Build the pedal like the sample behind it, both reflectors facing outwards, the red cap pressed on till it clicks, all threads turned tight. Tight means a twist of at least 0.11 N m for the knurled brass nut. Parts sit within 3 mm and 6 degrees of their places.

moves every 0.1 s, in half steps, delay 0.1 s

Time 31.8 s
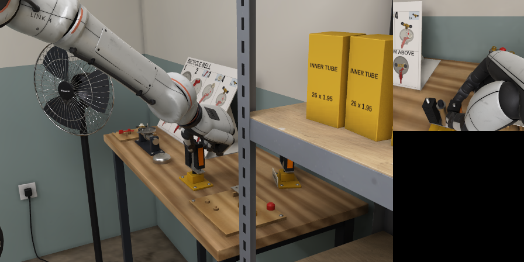C517 R499598524476578558591497542005t522548676i522586678m509563591r486560581l469558574e424498407

R499510498
hold
R499502498
Rt499505499
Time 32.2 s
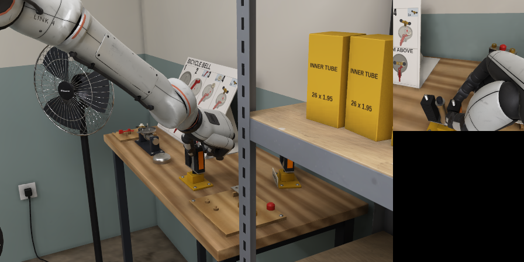C517 R500600524476577559591497542005t522548676i522586678m509563591r486560581l469558574e426498408

hold
R500498498
hold
hold
hold
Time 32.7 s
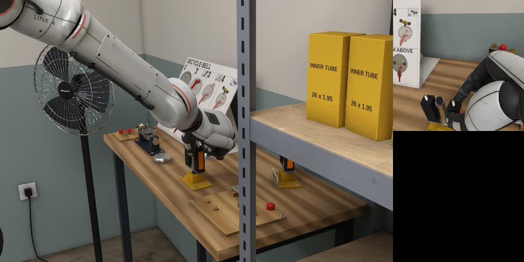C517 R500600524476578558591497542006t522547677i522586678m509563591r486560581l469558574e426498408

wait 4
Rt499506498
Rt499503499i500497499
Rt500499500i500501500
hold
Rt500498500i500502500
Rt500498500i500502500
Rt500496500i499503500
Rt499492500i499507500m500498504r500499502l500499502
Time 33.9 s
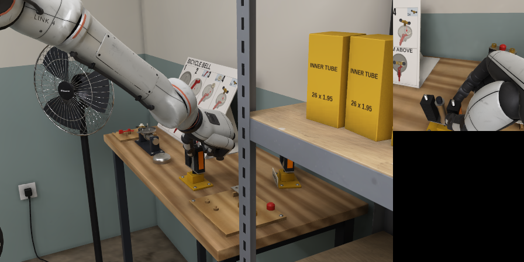C517 R500600524476578558591497542010t522545677i522589678m509563591r486560581l469558574e426498408

Rm500497506r500496505l501496504
Rm500497507r500498509l501498508
Rm499500508
Rm499501507r500500505
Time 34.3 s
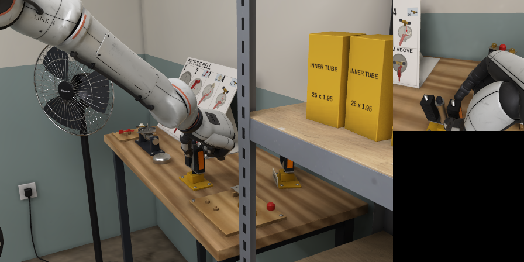C517 R500600524476578558591497542019t521538677i521596678m510560598r486557588l470555580e426498408

Rr500500503l500500503
Rm500501503r500500503
Rm500501502
Rm500501502
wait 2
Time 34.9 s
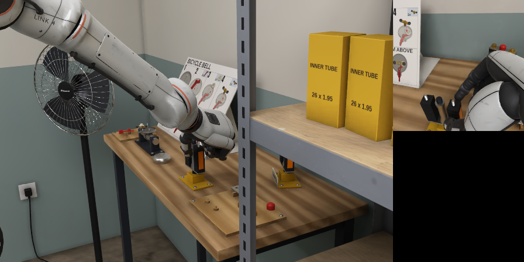C517 R500600524476578558591497542020t521537677i521596678m509562605r486557593l469556584e426498408

R499494498
R499488498
R499478498
R498470500498500500500
R497470503496498499500
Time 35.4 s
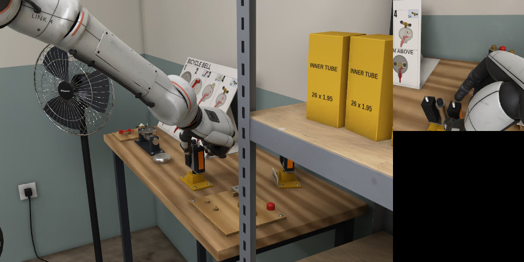C517 R500598524476578558591497542020t521537677i521596678m509562605r486557593l469556584e425498407

R494474507495498497500
R494484509493496496500
R493486513491496496500
R493492513491496496500
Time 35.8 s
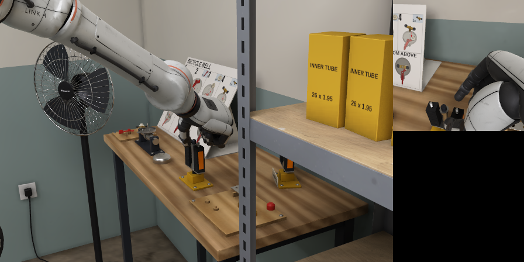C517 R499593526477580555590497543020t521537677i521596678m509562605r486557593l469556584e423497406

R495490513491496496500
R493492513491496496500
R493490513491496496500
R490490514489496495500
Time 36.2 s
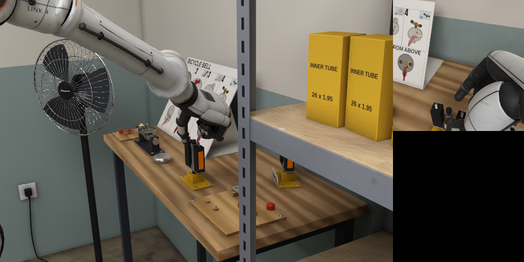C517 R497591529478585548589497546020t521537677i521596678m509562605r486557593l469556584e423497408

R490490518487496495500
R489492522485496492500
R488492524483494492500
R488492526481494492500
